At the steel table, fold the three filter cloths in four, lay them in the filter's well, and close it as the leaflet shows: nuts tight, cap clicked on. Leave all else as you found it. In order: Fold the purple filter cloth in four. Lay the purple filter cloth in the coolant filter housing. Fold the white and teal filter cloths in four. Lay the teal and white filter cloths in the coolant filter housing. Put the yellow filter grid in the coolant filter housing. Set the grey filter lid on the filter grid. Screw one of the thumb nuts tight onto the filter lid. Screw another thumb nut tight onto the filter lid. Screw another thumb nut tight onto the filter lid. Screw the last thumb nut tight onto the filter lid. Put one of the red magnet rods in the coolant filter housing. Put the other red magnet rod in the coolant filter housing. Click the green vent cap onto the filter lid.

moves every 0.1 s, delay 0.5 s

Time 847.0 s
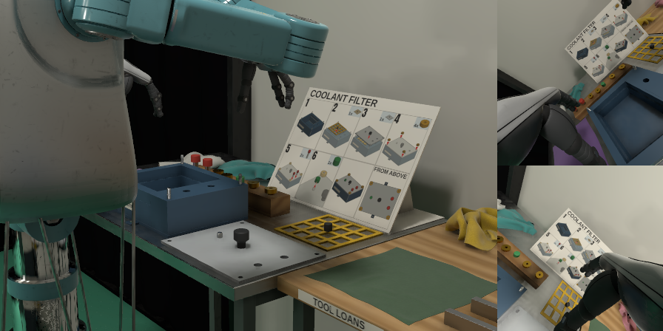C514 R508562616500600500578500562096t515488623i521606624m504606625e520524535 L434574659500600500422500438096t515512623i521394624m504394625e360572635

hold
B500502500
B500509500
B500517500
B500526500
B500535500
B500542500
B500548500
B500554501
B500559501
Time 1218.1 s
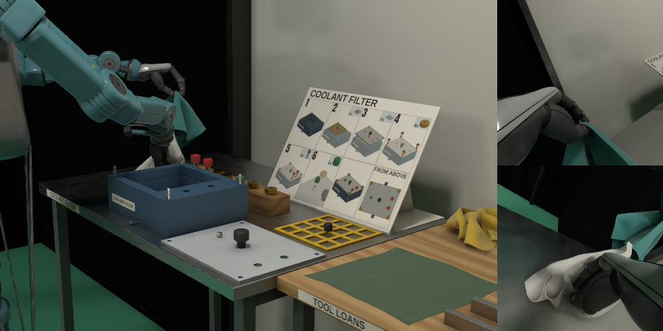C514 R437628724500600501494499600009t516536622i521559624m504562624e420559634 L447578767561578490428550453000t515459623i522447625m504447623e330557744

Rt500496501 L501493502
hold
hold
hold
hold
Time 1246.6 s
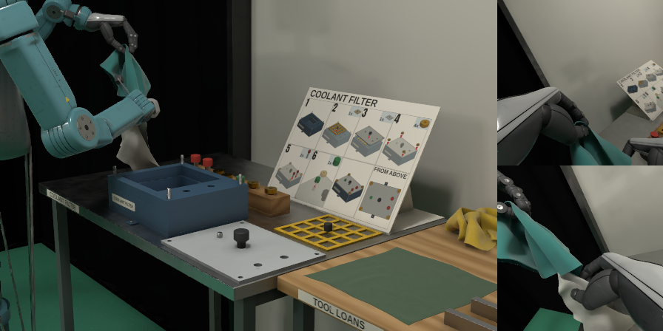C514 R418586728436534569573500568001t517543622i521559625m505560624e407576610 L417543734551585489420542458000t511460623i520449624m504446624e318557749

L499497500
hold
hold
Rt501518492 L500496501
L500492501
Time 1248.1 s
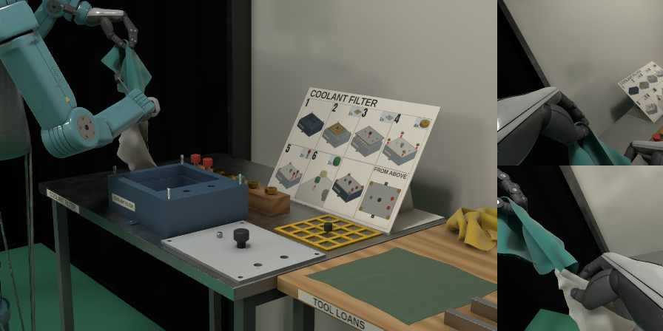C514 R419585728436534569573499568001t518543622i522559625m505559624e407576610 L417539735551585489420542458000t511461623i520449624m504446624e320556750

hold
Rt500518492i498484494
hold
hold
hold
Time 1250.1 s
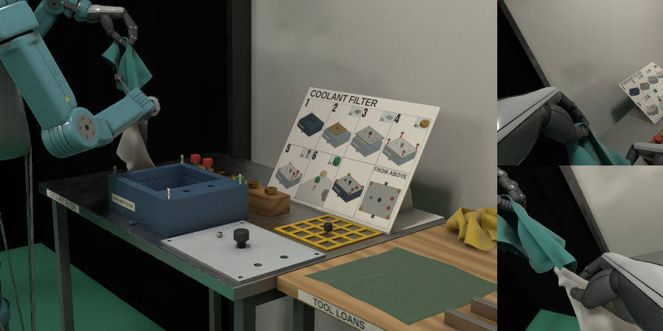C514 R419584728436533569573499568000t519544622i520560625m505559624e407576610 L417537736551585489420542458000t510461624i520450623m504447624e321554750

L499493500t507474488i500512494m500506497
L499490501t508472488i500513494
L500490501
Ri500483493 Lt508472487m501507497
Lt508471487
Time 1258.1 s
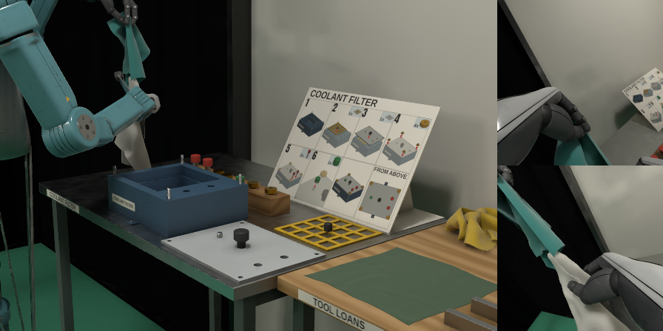C514 R419582728436532570573498568000t530550620i522561626m505554622e407576610 L417523737551585488420542458000t505459623i520461620m505445627e328546754

hold
Rm500499500
hold
hold
hold
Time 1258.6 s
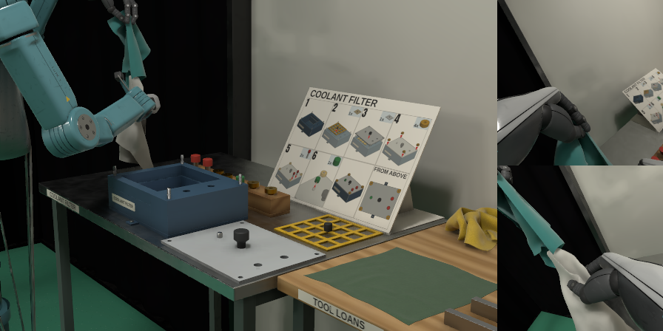C514 R419583728436533570573498568000t531551619i521561626m505553622e407576610 L418522737551585488420542458000t505459623i520461620m505444627e329546754

hold
hold
hold
hold
hold
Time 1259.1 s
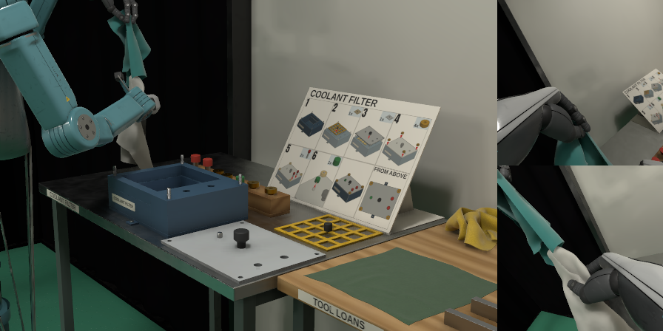C514 R419583728436533570573498568000t531551619i521561626m505552622e407576610 L418522737551585488420542458000t505459623i520461620m505444627e329545754

hold
hold
hold
hold
hold
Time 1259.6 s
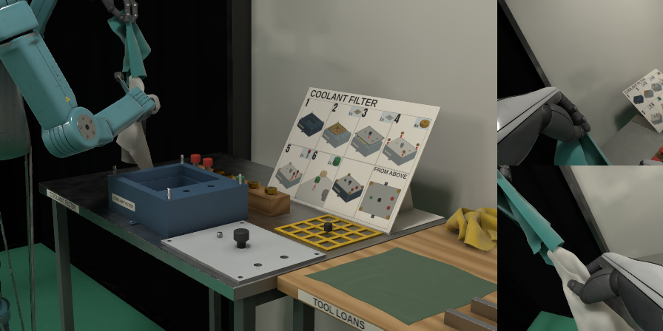C514 R419583728436533570573498568000t531551619i521561626m505552622e407576610 L418522737551585488420542458000t505459623i520461620m505444627e329545754

hold
hold
hold
hold
hold
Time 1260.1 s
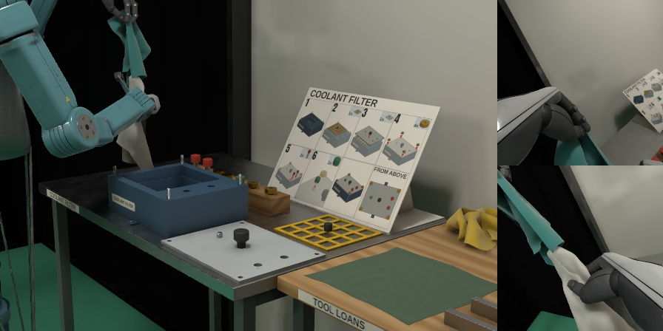C514 R419583728436533570573498568000t531551619i521561626m505552622e407576610 L418522737551585488420542458000t505459623i520461620m505444627e329545754

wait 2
Rt489516492i498476490m500498499
Rt489518491m500497499
hold
Rt484520491m500498499
hold
Ri489476490
Rm500499500
Rt484520490i490475489
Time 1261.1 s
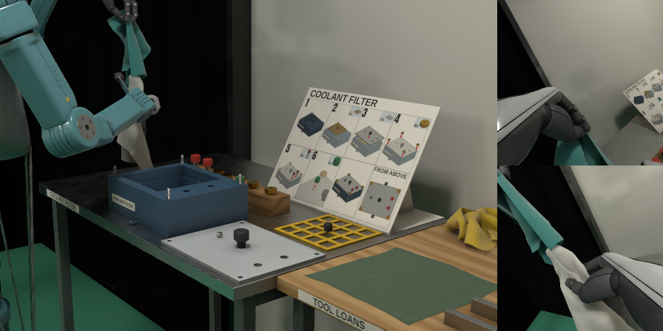C514 R419583728436533569573498568000t537550619i530560626m505550621e407576610 L418521737551585489420543458000t505459623i520461620m505444627e329545754

Ri496474488
hold
hold
R499512498494501504500e501500499
R499513498490503509500t485514493e503499499
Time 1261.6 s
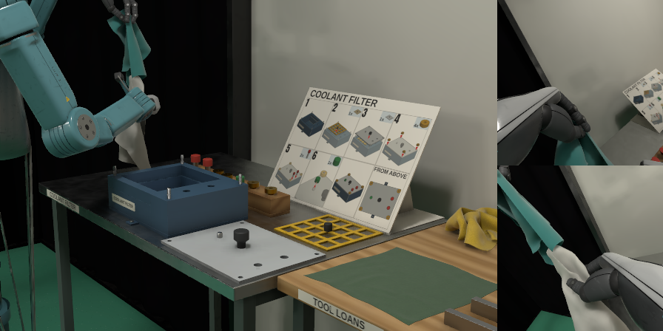C514 R419583728436533570573498568000t535553619i523560626m505549621e407576610 L418522737551585488420542458000t505459623i520461620m505444627e329545754

R499514497487505511500e504498499
R500514497486506512500i501479491e504498500
R500514497489504509500e503499501
R500514497493502505500i501483492e501500500 L498493501
hold
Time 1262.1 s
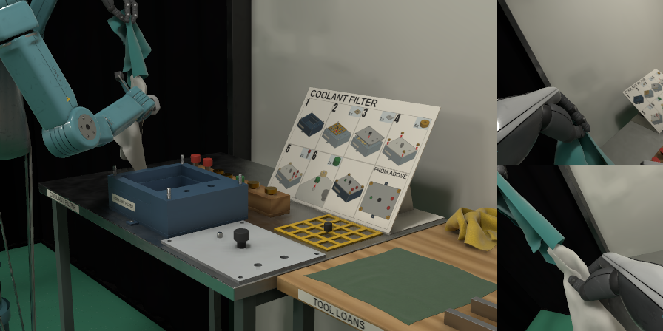C514 R418583728436533569574502567000t536557616i519556624m505548621e407576610 L418522737551585488420542458000t505459623i520461620m505444627e329545754

R499513497m500499500
hold
hold
hold
R499514497492502507500
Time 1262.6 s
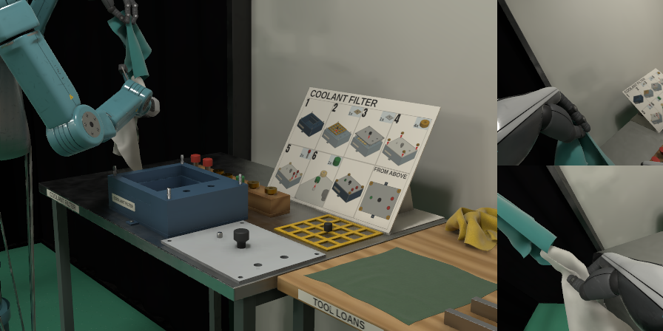C514 R419584728436533570577519561000t538556616i519550623m505548621e409575611 L418522737551585488420542458000t505459623i520461620m505444627e329546754

R500516497487505512500e500499504
R500517497485506513500e505497504
R500517497486505512500t483515493e504497504
R500515497490504509500
R499515496493502505500t483518491
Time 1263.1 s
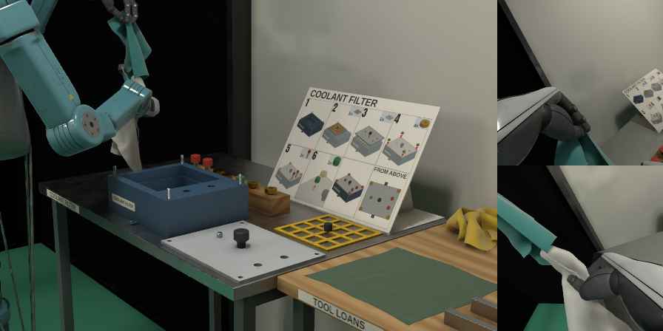C514 R419584728436533570577520561000t538556616i519549622m505548621e409575611 L418522737551585488420542458000t504459623i520461620m505444627e329546754

hold
hold
R500514497
hold
hold
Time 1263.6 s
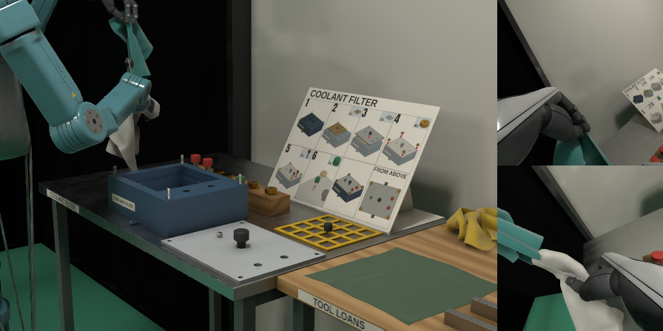C514 R419585729436532570576540551000t538552618i519548622m505548621e410574613 L418522737551585488420542458000t504458623i520461620m505444628e329546754

R499515496491502507500e505498500
R499516496487504511500e509495503
R500517496485506513500e508495505
R500517496486506513500e507495506
R499515497490504509500e505496504
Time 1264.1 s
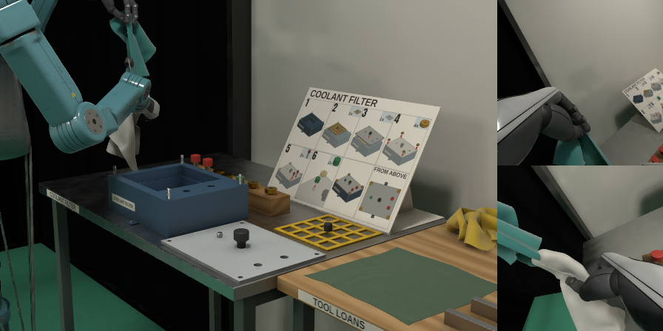C514 R419585729436533570576541550000t538552618i519548622m505548621e410574613 L418522737551585488420542458000t504458623i520461620m505444628e329546754

Rt484522489e502498501
R500513496
R500513496495500502500
hold
hold
